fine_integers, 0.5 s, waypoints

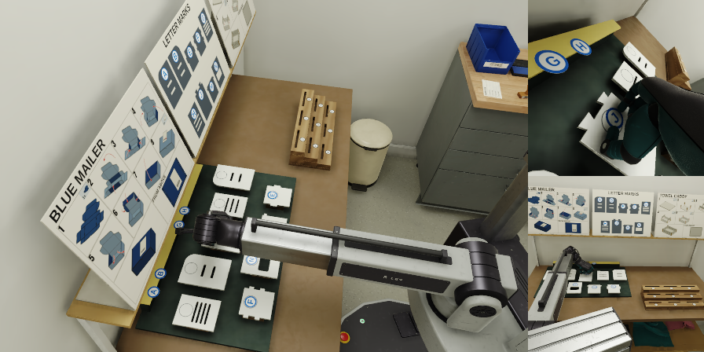R 665 -372 32, 0 -1 -100, -32 -95 1, 10, tips 17 27 103, 18 69 104, 7 35 83, -8 30 75, -18 32 67. Base. Camera 676 371 1139, -14 -65 -75, -98 19 3
66530,-37199,3183,30871,-5050,-32,993,1718,2718,10344,1761,6942,10415,679,3480,8253,-839,3049,7491,-1756,3162,6675,0,0,0

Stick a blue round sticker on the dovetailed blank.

66469,-37536,2997,30910,-5049,-87,280,1742,3091,10246,1767,6550,10396,682,3320,7954,-873,2976,7171,-1664,3081,6333,4,-4,0
